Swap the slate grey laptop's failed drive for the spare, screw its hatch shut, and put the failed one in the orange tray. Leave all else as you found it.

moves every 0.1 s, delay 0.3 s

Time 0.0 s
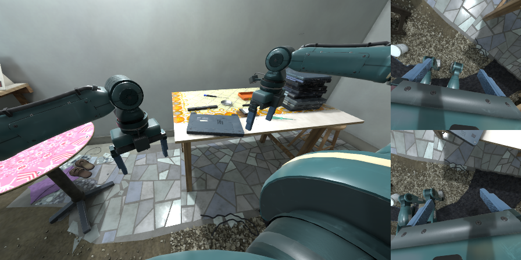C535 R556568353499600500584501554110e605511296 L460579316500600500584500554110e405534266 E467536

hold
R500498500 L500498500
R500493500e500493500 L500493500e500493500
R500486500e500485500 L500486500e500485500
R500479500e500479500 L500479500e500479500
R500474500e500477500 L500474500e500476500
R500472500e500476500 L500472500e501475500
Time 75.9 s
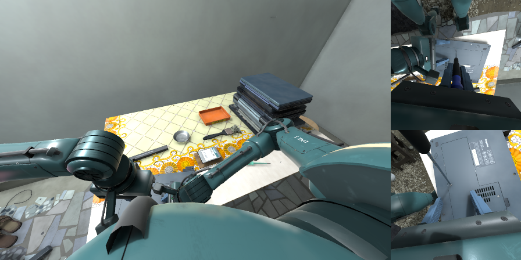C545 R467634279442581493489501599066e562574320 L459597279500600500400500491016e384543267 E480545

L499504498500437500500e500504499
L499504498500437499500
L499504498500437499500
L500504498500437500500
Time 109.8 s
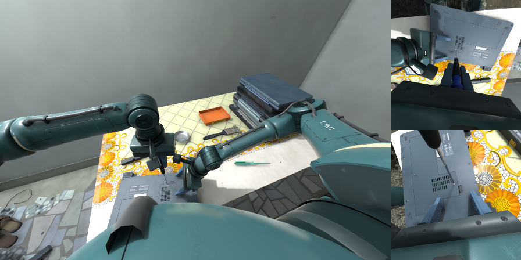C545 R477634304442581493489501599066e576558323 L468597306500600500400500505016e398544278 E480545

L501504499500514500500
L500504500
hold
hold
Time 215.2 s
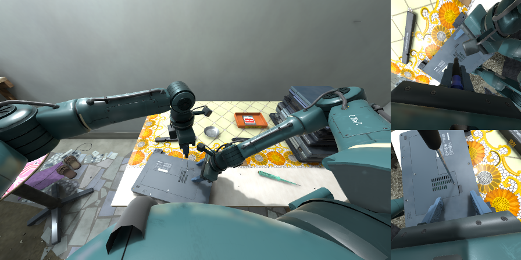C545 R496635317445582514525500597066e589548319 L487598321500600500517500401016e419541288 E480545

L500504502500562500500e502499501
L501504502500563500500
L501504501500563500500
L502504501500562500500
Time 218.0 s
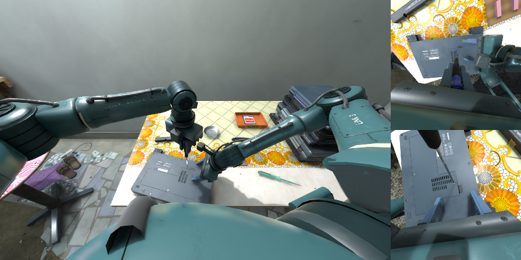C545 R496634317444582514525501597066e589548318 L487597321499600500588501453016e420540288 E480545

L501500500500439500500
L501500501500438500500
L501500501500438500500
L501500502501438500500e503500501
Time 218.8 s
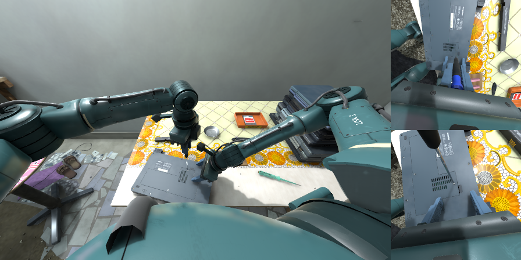C545 R496634317444582514525501597066e589548318 L489597321499600500528500596016e421541289 E480545

hold
hold
L499504499500525500500
L499504499500550500500e499498500
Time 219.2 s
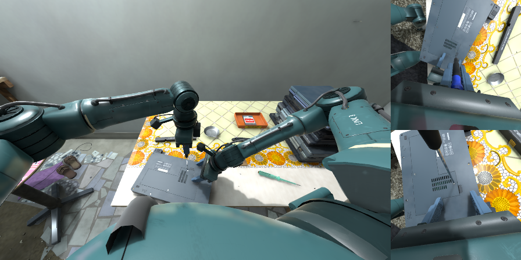C545 R496634317444582514525500597066e589548319 L489597322499600500506500600016e421541289 E480545

L499504499499562500500e499496500
L499504499499564500500
L498504499500564500500
L498504499500564500500
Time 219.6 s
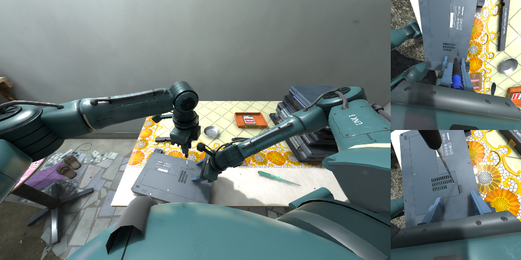C545 R496634317444582514525500597066e589548319 L489597321500600500548500588016e421541289 E480545

L498504499500564500500
L498504500499564500500e499497500
L498504501499564500500
L498504501499564501500
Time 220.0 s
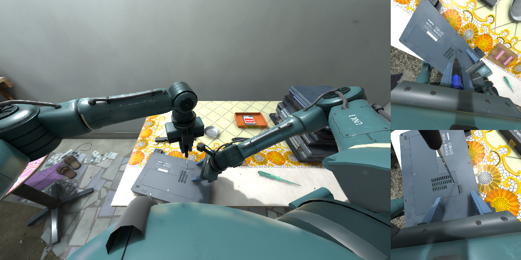C545 R496634317444582514525500597066e589548319 L488597321500600501598500517016e420540289 E480545

L498504501500563500500
L498504501500564500500e499499500
L498504502500564500500e500499500
L499504502500563501500e500498500
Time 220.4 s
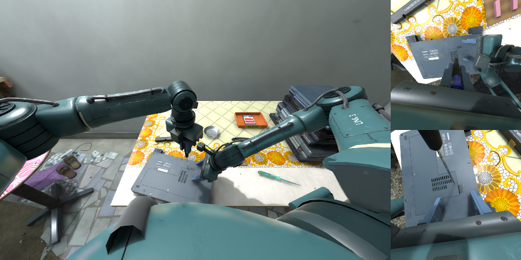C545 R496634317444582514525500597066e589548319 L488597321500600500567500426016e420539289 E480545

L499504502500564500500
L500503502500564500500
L500504502500563500500
L501504502500563501500e501499500
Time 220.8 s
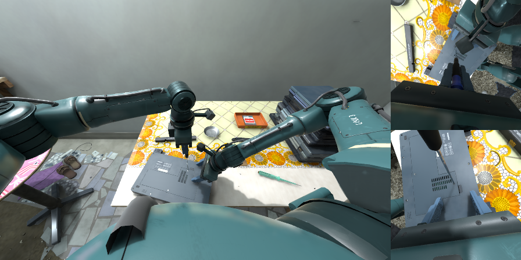C545 R496634317444582514525500597066e589548319 L487597322500600500484500401016e420538289 E480545

L501504502500563500500e503497501
L501504502500563500500
L501504501500562500500
L502504500500564500500
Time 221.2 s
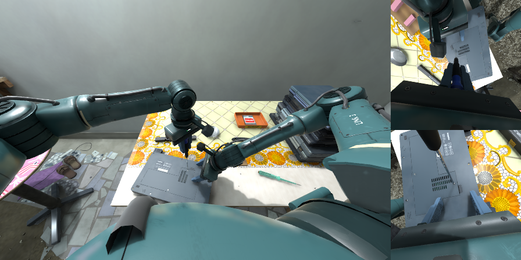C545 R496634317444582514525500597066e589548319 L488597322500600500419500442016e420539289 E480545

L502504500500563500500
L501503500500559500500e500499500
L500502500500535500500
L500500500500505500500
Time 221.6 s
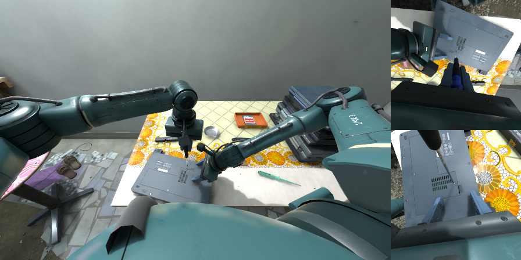C545 R496634317444582514525500597066e589548319 L488597322499600500404499527016e421539289 E480545

L499500501500472500500
L498500501500450500500
L498500501501441500500e497500499
L498500500501439500500
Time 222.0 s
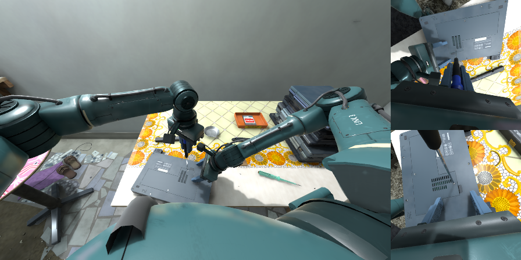C545 R496634317444582514525501597066e589548318 L488597322499600500418499558016e421538289 E480545

L499500500500438500500e499497500
L499500499500439500500
L499500499500438500500
L498500499500438500500
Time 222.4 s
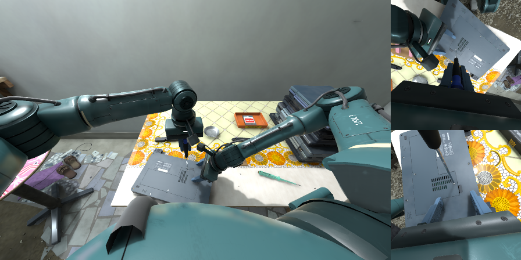C545 R496634317444582514525501597066e589548318 L488597322500600500406500467016e421538289 E480545

L498500499500439500500e497499499
L499500499500439500500
L500500498501438500500
L501500498500438500500
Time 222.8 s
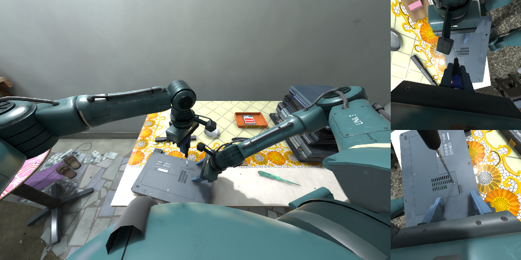C545 R496634317444582514525501597066e589548318 L487597322499600500456500410016e420539289 E480545

L501500498500438500500e500499500
L501500499500438500500
L501500499500439500500
L502500499500439500500
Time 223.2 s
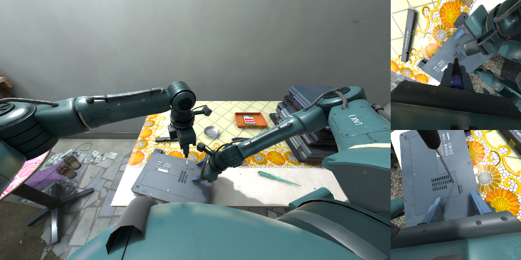C545 R496635317444582514525501597066e589548318 L487597321499600500551500414016e420539288 E480545

L502501500501439500500e500498500
L502501500501438500500
L502500501500438499500
L501500501500438499500
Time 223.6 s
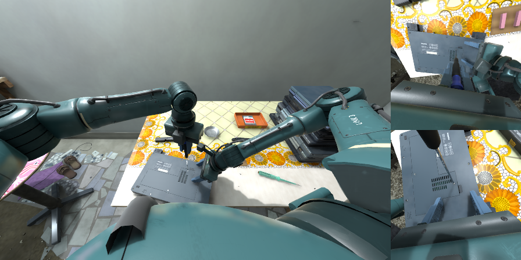C545 R496635317444582514525501597066e589548318 L488597321499600500596501474016e420540288 E480545

L501500501500438500500e501501500
L501500501500438500500
L501500502500438500500e503500501
L501501502501442500500
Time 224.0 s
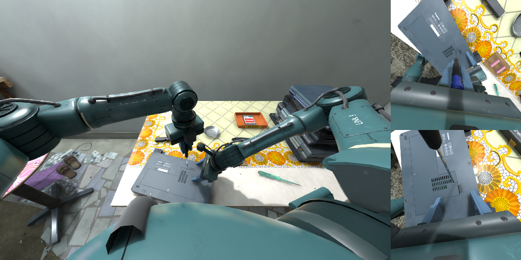C545 R496635317444582514525501597066e589548318 L488598321500600500574500567016e421540289 E480545

L500502501501463500500
L500503500
L500504500500498500500
hold
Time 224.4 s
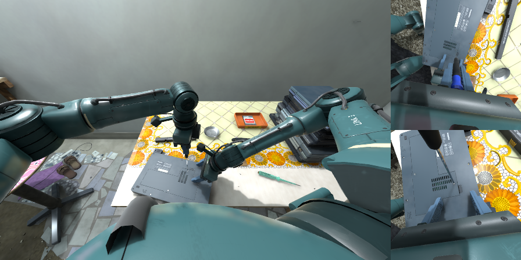C545 R496635317444582514525501597066e589548318 L489598321500600500509500600016e421541289 E480545

hold
hold
L499504500499525500500
L499504499499550500500e499498500
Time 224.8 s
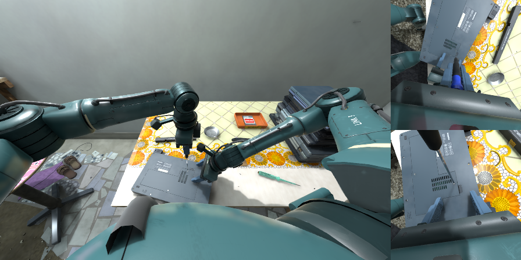C545 R496635317444582514525500597066e589548319 L489598321499600501506499600016e421541289 E480545

L499504499499562500500e499496500
L498504499500563500500
L498504499500564500500
L498504499500563500500
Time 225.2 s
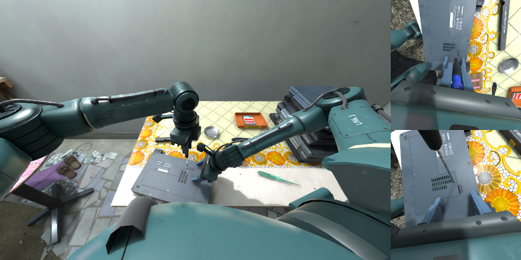C545 R496634317444582514525500597066e589548319 L489597321499600500548500588016e421540289 E480545

L498504500499564500500
L498503500499563500500e499498500
L498503500499564500500
L498504501500564500500
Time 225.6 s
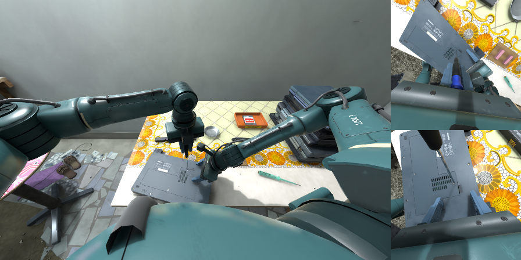C545 R496634317444582514525500597066e589548319 L488597321500600501598500517016e420539289 E480545

L498504501500564500500
L498503502500563500500e500500500
L498503502500564500500
L499504502500563500500
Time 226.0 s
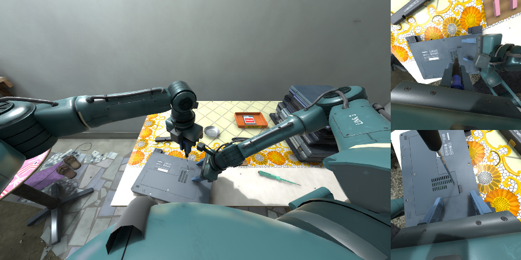C545 R496634317444582514525500597066e589548319 L488597321500600500567500426016e420539289 E480545

L499503502500562501500e500499500
L500503502500563501500
L500503502500563501500
L500504502500563500500e502498501
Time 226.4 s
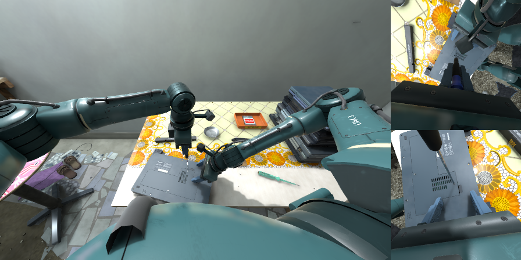C545 R496635317444582514525500597066e589548319 L487598322500600500495500400016e420540289 E480545

L501504502500564500500
L501503502500563500500
L502503501500563500500
L502503500500563500500
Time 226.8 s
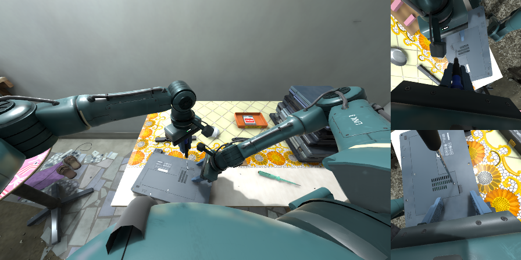C545 R496634317444582514525500597066e589548319 L487597322500600500419500442016e420538289 E480545

L502503500500563500500e503499501
L501503500500558500500
L501501500500535500500
L500500500500504500500
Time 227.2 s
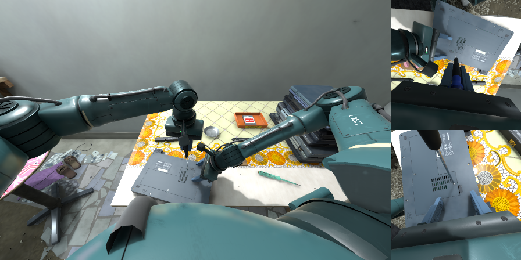C545 R496634317444582514525500597066e589548319 L488597322499600500404499527016e421539289 E480545

L499500501500472500500
L498500501500451499500e498499500
L498500501501441500500
L498500500501439500500
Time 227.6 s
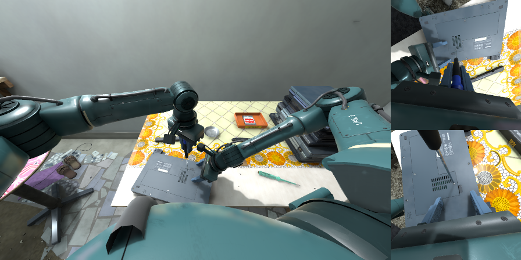C545 R496635317444582514525501597066e589548318 L488598322499600500418499557016e421538289 E480545

L499500500500439500500
L498500500500439500500e499498500
L498500499500437500500
L499500498500438500500
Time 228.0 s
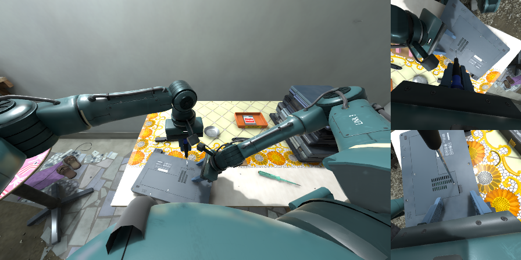C545 R496634317444582514525501597066e589548318 L488597322500600500405500468016e420538289 E480545

L499500498500438500500e499500500
L499500499500438500500
L500500499500439500500
L500500498500438500500e499498500
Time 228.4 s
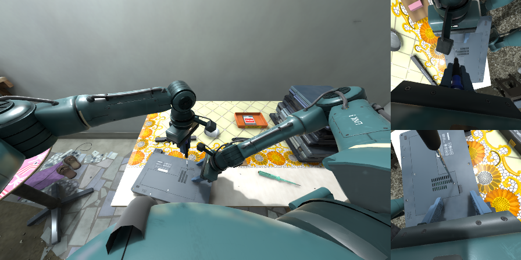C545 R496634317444582514525501597066e589548318 L487597322499600500467500406016e420538289 E480545

L501500498500438500500
L501500499501438500500
L502500499500439500500
L502500500500439500500e500499500
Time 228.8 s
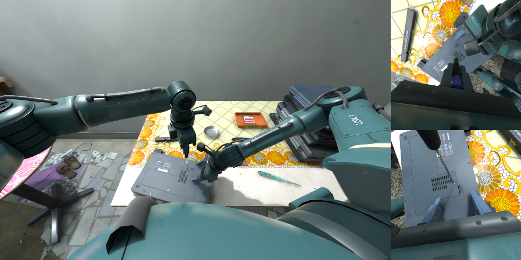C545 R496634317444582514525501597066e589548318 L487597321499600500542500409016e420538288 E480545

L501500500500439500500
L501500500501438500500
L502500500501438500500
L502500501500438499500e500499500
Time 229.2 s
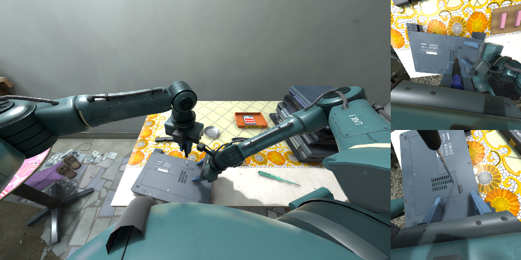C545 R496634317444582514525501597066e589548318 L488597321499600500597501474016e420538289 E480545

L502500502500438499500
L501500502500438500500
L501501501500439500500
L500501502501442500500
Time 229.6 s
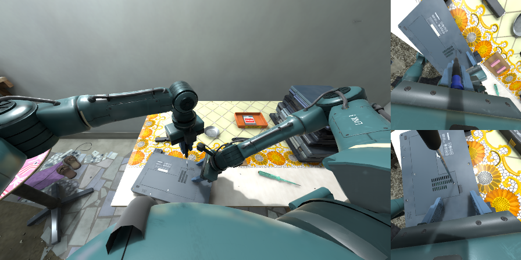C545 R496634317444582514525501597066e589548318 L488597321500600500574500567016e421538289 E480545

L500502501501462500500e502499501
L500503500500485500500
hold
L500503500
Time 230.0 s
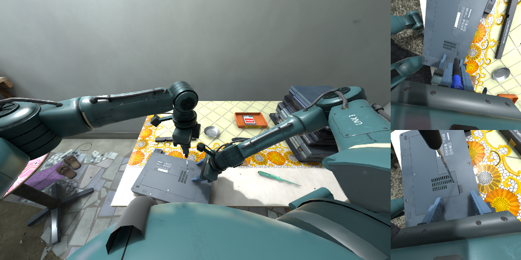C545 R496634317444582514525501597066e589548318 L489597322500600500508500600016e421539289 E480545

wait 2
L500504499499525500500
L500504498499550500500
L499504498499563500500e497500499
L498504498499564500500e497500499
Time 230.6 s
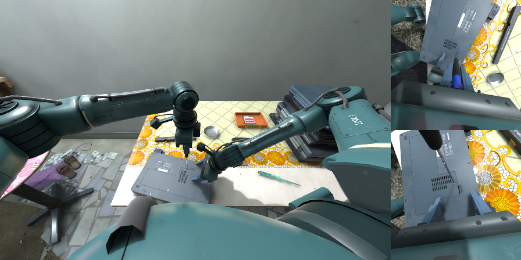C545 R496634317444582514525500597066e589548319 L489597322499600501506499600016e421538289 E480545

L498504499499564500500e497501499
L498504499500564500500e499502500
L498504500500564500500e499500500
L498504500500565500500e499499500
